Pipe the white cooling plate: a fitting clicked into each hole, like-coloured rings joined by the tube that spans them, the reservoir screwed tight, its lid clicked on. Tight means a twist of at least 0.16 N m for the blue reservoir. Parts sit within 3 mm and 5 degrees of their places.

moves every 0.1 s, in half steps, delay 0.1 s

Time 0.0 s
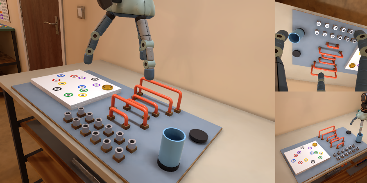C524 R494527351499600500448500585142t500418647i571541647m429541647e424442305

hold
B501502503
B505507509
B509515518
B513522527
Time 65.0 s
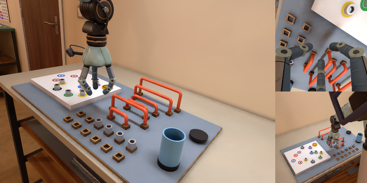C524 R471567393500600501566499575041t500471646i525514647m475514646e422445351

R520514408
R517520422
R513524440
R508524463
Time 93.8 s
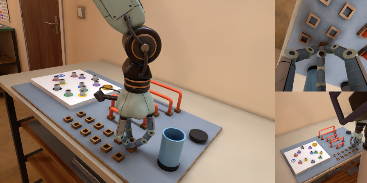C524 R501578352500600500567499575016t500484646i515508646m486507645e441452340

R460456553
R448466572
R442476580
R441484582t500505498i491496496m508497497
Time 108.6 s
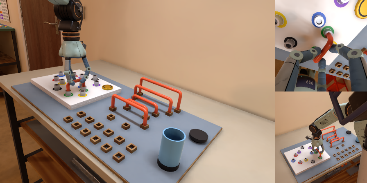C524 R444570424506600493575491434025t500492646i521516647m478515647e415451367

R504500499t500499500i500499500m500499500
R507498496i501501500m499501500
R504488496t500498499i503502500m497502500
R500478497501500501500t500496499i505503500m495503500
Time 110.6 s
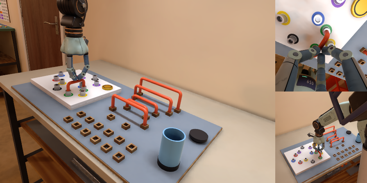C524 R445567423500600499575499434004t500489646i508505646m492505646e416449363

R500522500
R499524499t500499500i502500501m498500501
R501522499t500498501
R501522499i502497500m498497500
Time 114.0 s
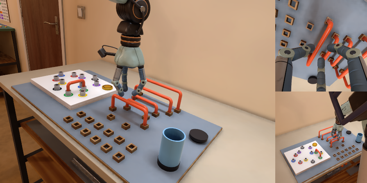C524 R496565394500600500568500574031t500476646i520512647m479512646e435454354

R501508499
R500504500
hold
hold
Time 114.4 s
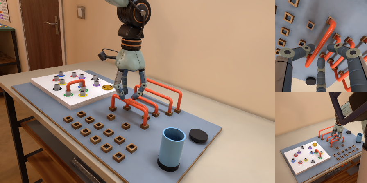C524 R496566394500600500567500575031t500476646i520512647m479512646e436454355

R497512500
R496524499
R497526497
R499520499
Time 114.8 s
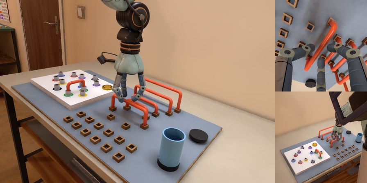C524 R495570394500600500567500575031t500476646i520512647m479512646e437455356

R497512497
R496502496
R496498496
R499500499
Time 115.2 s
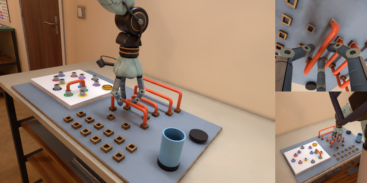C524 R494571393500600500567500574031t500476646i520512647m479512646e437455356

hold
hold
Rt500504501
hold
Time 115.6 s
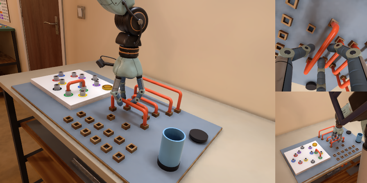C524 R494572393500600500567500574031t500477647i520512647m479512646e437455356

hold
Rt500504501
Rt500504501
Rt500505500
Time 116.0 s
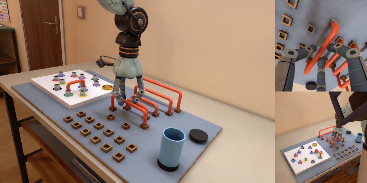C524 R494572393500600500567500574027t500482648i520512647m479512646e437455356

Rt500506499
Rt500507498
hold
Rt500507498
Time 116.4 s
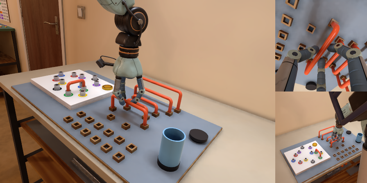C524 R494572393500600500567500574024t500487647i520513647m479513646e437455356

Rt500507498
Rt500507498
R500496500t500508497
R500482500
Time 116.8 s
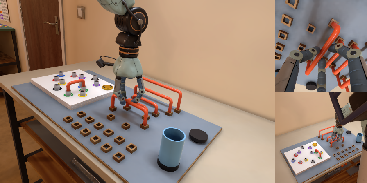C524 R494571393500600500567500574024t500490647i521514647m479515647e437455356

R499464501
R490442504
R479424513
R458428529
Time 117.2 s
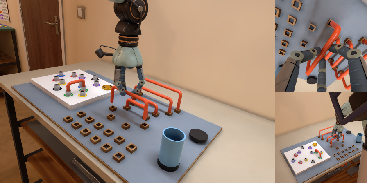C524 R492559394500600500567500575024t500491647i521515647m479515647e431450353

R439442544
R426458551
R420470554
R418478557
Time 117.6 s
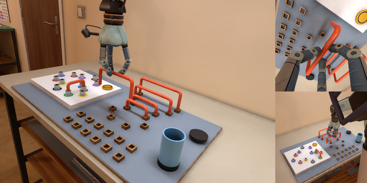C524 R477549405501600500567500575024t500491647i521515647m479515647e421445352

R416484558
R418492559
R418496559
R416502558
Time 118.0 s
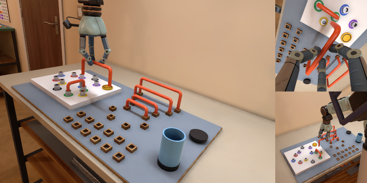C524 R458547418501600499567500575024t500491647i521515647m479515647e415444354

R418508557
R419518555
R425528552
R441538541
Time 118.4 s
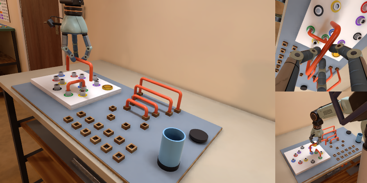C524 R441550430501600499567500575024t500491647i521515647m479515647e411446359

R460542530
R479538516
R493526504
R499512499
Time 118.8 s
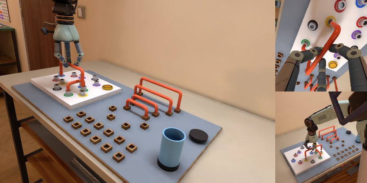C524 R435558434500600499567500574024t500491647i521515647m479515647e411448365

R500504500
hold
hold
R500508497506500497500
R500514494508502494500
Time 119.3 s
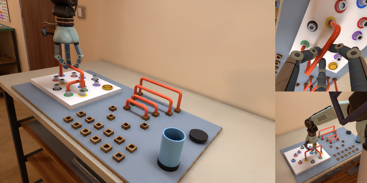C524 R435559434501600500567499575024t500491647i521515647m479515647e411448364

R499514496506502494500
R499512499
R500514500
R500516500
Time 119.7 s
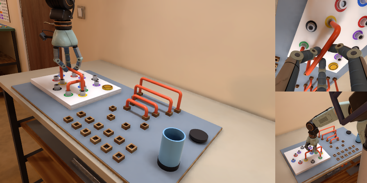C524 R435562433504600504567495574024t500491647i521515647m479515647e411448364

R500516500
R500512500
R500508500
hold
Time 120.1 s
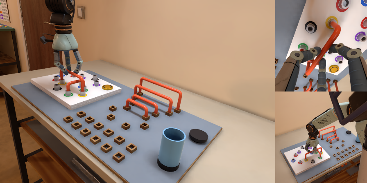C524 R435565433504600504567495574024t500491647i521515647m479515647e411449366

hold
hold
R503500503t500499500i500498500m500498500
R506498506t500501500i499500500m501500500
R504488504t500498500i502501500m498501500
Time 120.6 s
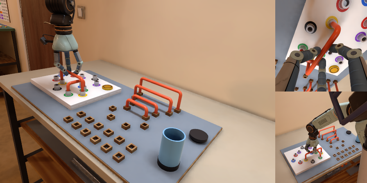C524 R435565433504600504567495574025t500490647i521515647m479515647e411449366

R503478500t500497499i504503500m496503500
R507476496496498504500t500486499i508503500m491504500
R510478493493498507500t500484499m493502500
R507486496t500489500i502499500m497499500
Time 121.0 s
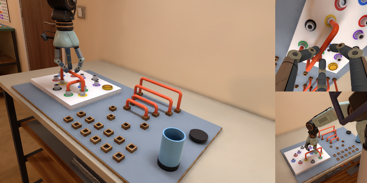C524 R437561433501600502567498575037t500482647i525517647m474518647e412448364

Ri497496500m503496500
Ri494495499m506495500
hold
R501500499t500506500i495496500m504497500
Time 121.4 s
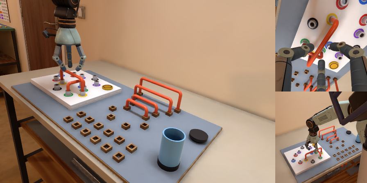C524 R437560433500600501567499574038t500474647i524514647m476515647e412448364

R507500496t500512500i490494500m511493500
R511498491t500513500i490494500
R507500493t500506500i489494500m511493500
R503502497t500505499i495497499m506496499
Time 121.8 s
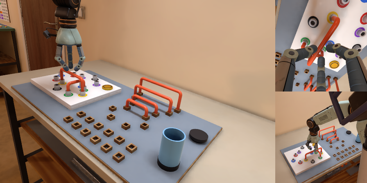C524 R439560431500600501567499575014t500487647i513508647m486508647e412448363

R500504500m503498499
R500508500t500507497i494497496m506497496
R500514500t500501499i497498498m503498498
R500518500t500504498i492496496m508496496
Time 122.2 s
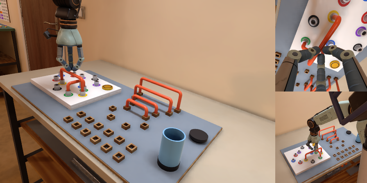C524 R439561431500600501567499575003t500491645i509505645m491505645e413449364

R500520500t500506497i490494495m510494495
R499524499t500507496i489494494m511494494
R499528499t500504498i494497497m506497497
R499528499t500502500i497499500m503500500
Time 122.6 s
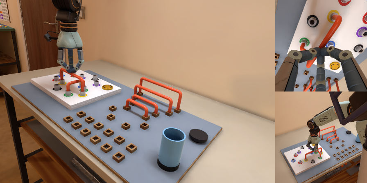C524 R439563432501600501567498574000t500492644i506502643m494502643e413449365

R497528497t500506497i493497497m508497497
Rt500507496i491496496m509497496
hold
Rt500503499i496499500m505499500
R497524497t500501500i498500501m502501501
R499510496t500497500i502503502m498503502
R504494493t500491501i509507503m491507503
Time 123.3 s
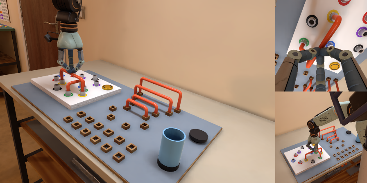C524 R439563432501600501567499574000t500491645i506502643m494502643e413449365

R532480481t500486502i514509504m486509504
R564468468i513508503
R587474459t500493501m492505502
R594490457
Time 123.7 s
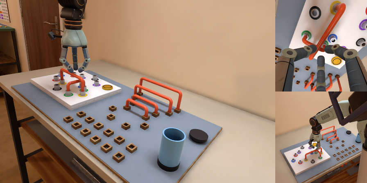C524 R448558427500600501567499574027t500477647i518511646m482510646e416448361

R594500457497500500500
R595504456
R595508456
R594512454
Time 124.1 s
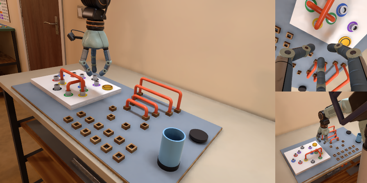C524 R470558417499600500567500575031t500476647i521512647m480512647e424450359

R593516456
R595518456
R594524457
R590528459
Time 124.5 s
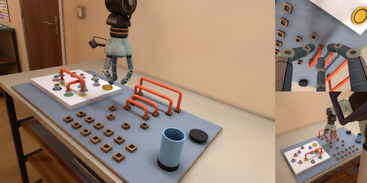C524 R490562407499600500567500575031t500476647i521512647m480512647e435456359

R574532466
R556534474
R534530482
R514522494
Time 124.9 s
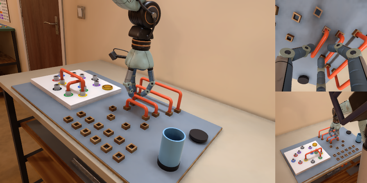C524 R505569400499600500567500574031t500476647i521512647m480512647e443462359

R503514500
R500506500
hold
hold
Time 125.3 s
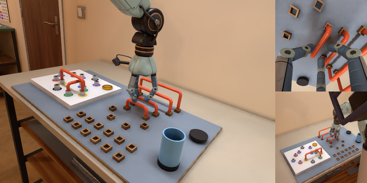C524 R506571400500600500567500574031t500476647i521512647m480512647e444463360

R496512499
R494524497
R496524499
R497518497
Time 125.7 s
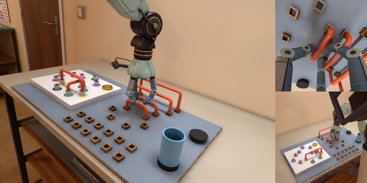C524 R505575400500600500567500574031t500476647i521512647m480512647e445464360

R496510496
R496502496
R497500497
hold
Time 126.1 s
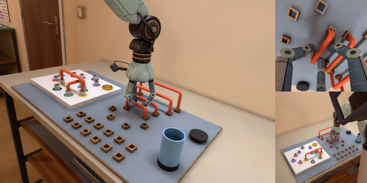C524 R505576399500600500567500574031t500476647i521512647m480512647e445464360

hold
Rt500504501
hold
hold
Rt500504501
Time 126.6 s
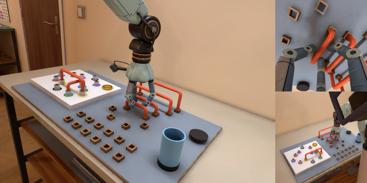C524 R505576399500600500567500574029t500480648i521512647m480512647e445464360

Rt500505501
Rt500505500
Rt500507499
Rt500506498
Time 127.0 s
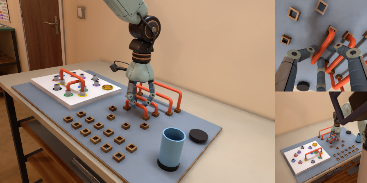C524 R505576399500600500567500574026t500485648i521512647m480512647e445464360

Rt500506498
Rt500508497
Rt500510496
Rt500511495
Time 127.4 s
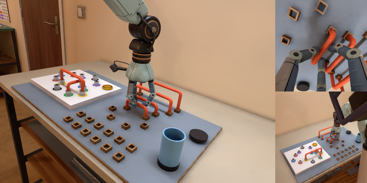C524 R505576399500600500567500574024t500490647i521514647m479514647e445464360

R500496500t500510495
R500480500
R499462501500502500500t500506495
R485446510500512500500
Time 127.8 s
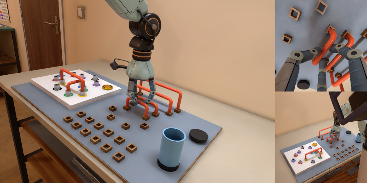C524 R505572399500600500567500574024t500492646i521516647m479516647e443462359

R469438523500522500500
R451444536500530500500
R439456546500536500500
R433466549500538500500
